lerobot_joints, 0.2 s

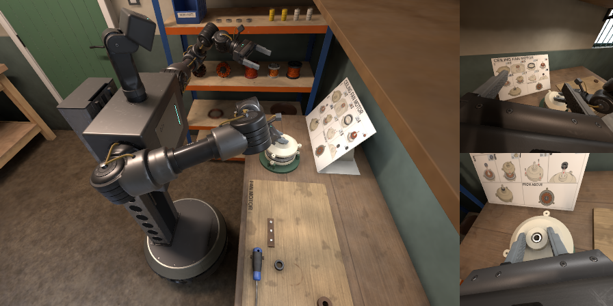R joints 101 -17 -109 89 -62 -39 -8, 563 176 940, 71 30 -64, 39 -92 0, 43. L joints -5 78 53 140 -59 -3 -71, 454 394 1206, 89 -40 -22, -43 -89 -13, 110. Torso joints 683. Base. Camera 421 -573 1628, -10 68 -73, 99 10 -4
{"right_j1.pos": 101.3, "right_j2.pos": -17.4, "right_j3.pos": -108.8, "right_j4.pos": 88.6, "right_j5.pos": -61.6, "right_j6.pos": -38.8, "right_j7.pos": -8.3, "right_grip.pos": 39, "left_j1.pos": -4.8, "left_j2.pos": 77.8, "left_j3.pos": 53.3, "left_j4.pos": 140.0, "left_j5.pos": -59.3, "left_j6.pos": -2.6, "left_j7.pos": -71.1, "left_grip.pos": 100, "t1.pos": 682.6, "forward.pos": 0.0, "left.pos": 0.0, "turn_left.pos": 0.0}

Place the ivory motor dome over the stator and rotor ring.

{"right_j1.pos": 99.0, "right_j2.pos": -17.6, "right_j3.pos": -110.7, "right_j4.pos": 88.0, "right_j5.pos": -59.7, "right_j6.pos": -40.8, "right_j7.pos": -9.2, "right_grip.pos": 30, "left_j1.pos": -4.8, "left_j2.pos": 77.7, "left_j3.pos": 53.4, "left_j4.pos": 140.1, "left_j5.pos": -59.4, "left_j6.pos": -2.6, "left_j7.pos": -71.0, "left_grip.pos": 100, "t1.pos": 682.8, "forward.pos": 0.0, "left.pos": 0.0, "turn_left.pos": 0.0}
